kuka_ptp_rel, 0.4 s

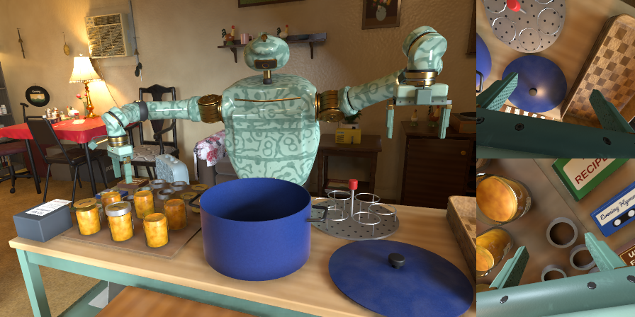R joints 85 89 -69 108 126 -112 -90, 421 -490 899, 1 -1 -100, -57 -82 0, 86. L joints 144 59 -114 79 157 -134 68, 521 434 1083, 0 0 -100, 0 100 0, 110. Torso joints 218. Base. Camera 1428 199 1282, -93 -24 -28, -23 97 -5

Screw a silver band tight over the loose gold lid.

R: PTP_REL {A1 -4.78, A2 2.52, A3 -3.90, A4 2.86, A5 -7.73, A6 11.24, A7 -14.45}
L: PTP_REL {A1 0.08, A2 0.07, A3 -0.02, A4 0.11, A5 0.03, A6 -0.03, A7 0.06}
